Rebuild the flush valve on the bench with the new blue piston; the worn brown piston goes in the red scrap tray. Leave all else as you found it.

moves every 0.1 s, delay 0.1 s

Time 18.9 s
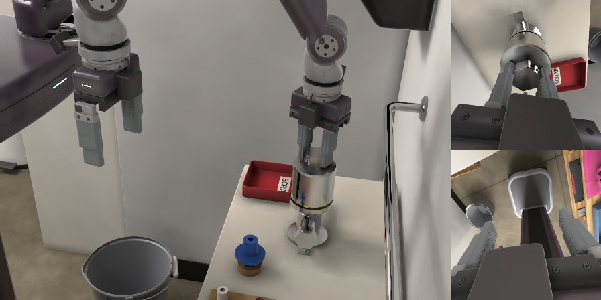C532 R460613435501600500460500408094e423498423 L542646477500600501411500545036e496537485

L498498500499445500500
L498498500499445500500
Re500500500 L498499500499445500500e503498500
L498499500499445500500
L498499500499445500500
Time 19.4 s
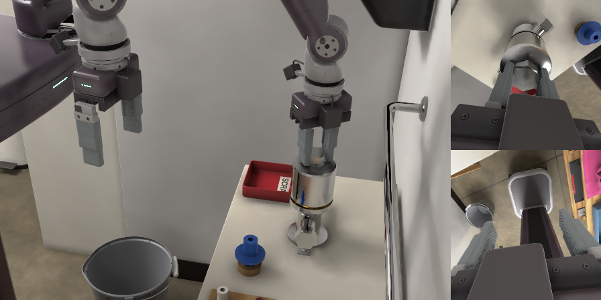C532 R460613435501600500460500408094e423498423 L542646477500600501410500456036e496536485

L498499500499446500500
L497499500499446500500
L497499500499445500500
L497499499499445500500
L497499499499445499500
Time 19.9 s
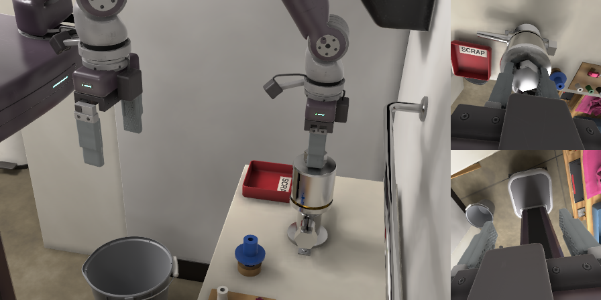C532 R460613435501600500460500408094e423498423 L543646478500600501490501401036e497536485

L497499499499445499500
L497499499499445500500
L497499499499445500500
L497499499499446500500
L497499499499445500500
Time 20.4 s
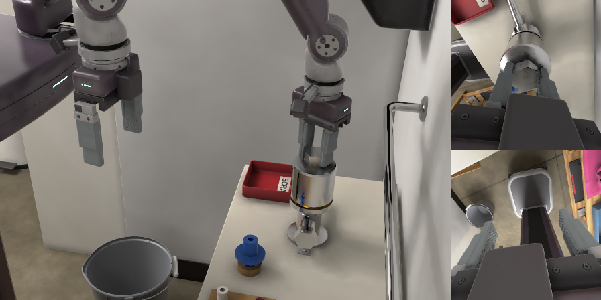C532 R460613435501600500460500408094e423498423 L542646478500600501580500440036e497536485

L497499499499445500500
L498499499499448500500
L498499499499454500500
L498499499499467499500
L498499499499484499500
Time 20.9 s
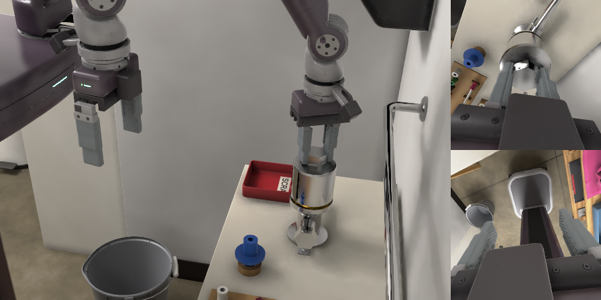C532 R460613435501600500460500408094e423498423 L542646478500600501596500527036e497536485

hold
hold
L498499499499501500516
hold
hold
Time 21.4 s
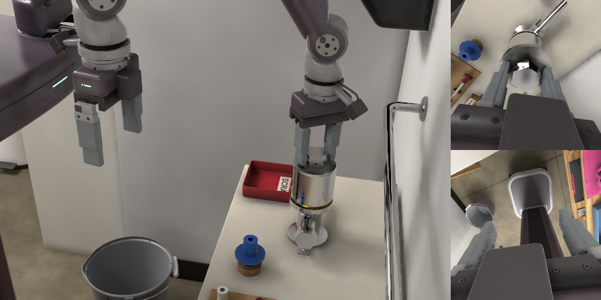C532 R460613435501600500460500408094e423498423 L542646478500600500594500534052e497536485

L499499499500500499500
L499499499500503499500
L499498499500517500500
L499498500500534500500
L499499500500546499500
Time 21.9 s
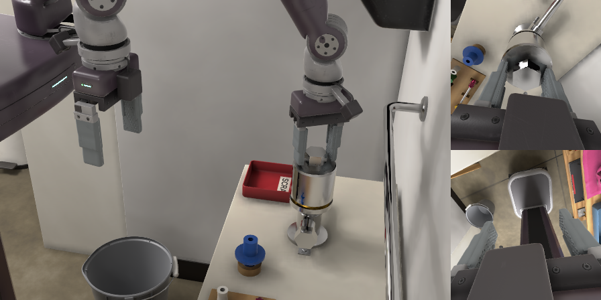C532 R460613435501600500460500408094e423498423 L542646478500600500600500509052e496536485

L499499500500551499500
L499499499500553500500
L499499499501553500500
L498499500501553500500
L498498500500554500500
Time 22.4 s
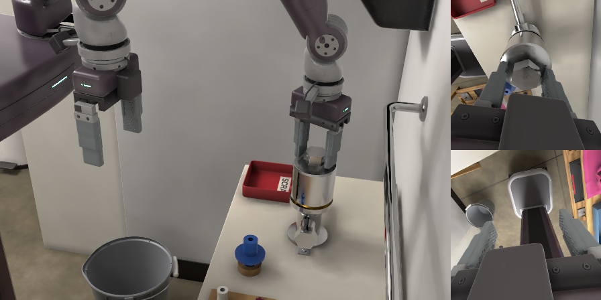C532 R460613435501600500460500408094e423498423 L542646477500600500571500430052e496536485

L499498500500554500500
L499499499500553499500
L499499499500553500500
L499499500500553500500
L499499500500554500500
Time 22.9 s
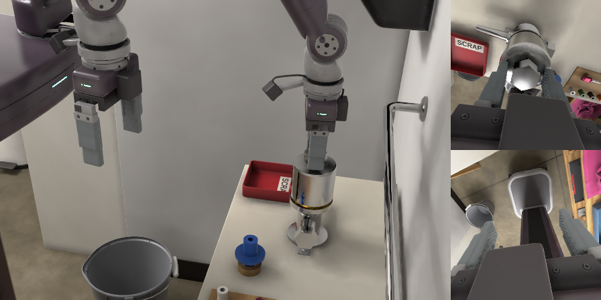C532 R460613435501600500460500408094e423498423 L542646477500600500480500402052e496536485

L498499500501554499500
L498498499501553499500
L498498499500553500500
L499499499500553500500
L499500500500553500500
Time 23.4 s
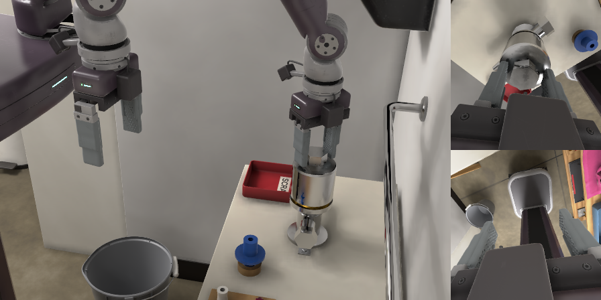C532 R460613435501600500460500408094e423498423 L542646477500600500404500472052e496536485

L499499500500554499500
L499499500500553499500
L498498500501548499500
L498499500501540500500
L499499499500524500500
